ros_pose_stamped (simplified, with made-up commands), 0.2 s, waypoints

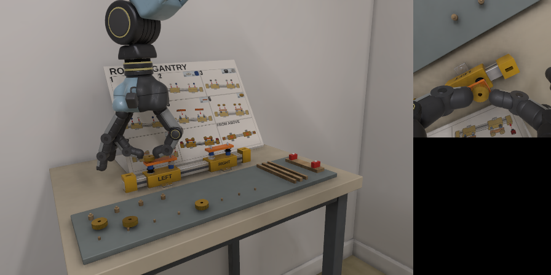R 865 -338 69, 0 -1 -100, 99 14 0, 19, tips 0 -23 159, 30 94 177, 0 19 161, -30 96 176. Camera 618 261 272, 18 -95 -26, -98 -17 -5
pose: {position: {x: 0.8655, y: -0.3376, z: 0.0690}, orientation: {x: 0.654, y: 0.756, z: -0.003, w: 0.001}}
gripper: {position: 0.0188}
thumb: {thumb_x: 0.0000, thumb_y: -0.0235, thumb_z: 0.1591}
index: {index_x: 0.0303, index_y: 0.0942, index_z: 0.1766}
middle: {middle_x: 0.0000, middle_y: 0.0186, middle_z: 0.1610}
ring: {ring_x: -0.0303, ring_y: 0.0961, ring_z: 0.1761}

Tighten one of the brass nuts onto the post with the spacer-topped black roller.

pose: {position: {x: 0.8643, y: -0.3377, z: 0.0685}, orientation: {x: 0.493, y: 0.870, z: 0.000, w: 0.000}}
gripper: {position: 0.0270}
thumb: {thumb_x: 0.0000, thumb_y: -0.0280, thumb_z: 0.1591}
index: {index_x: 0.0303, index_y: 0.0951, index_z: 0.1761}
middle: {middle_x: 0.0000, middle_y: 0.0227, middle_z: 0.1610}
ring: {ring_x: -0.0303, ring_y: 0.0969, ring_z: 0.1757}
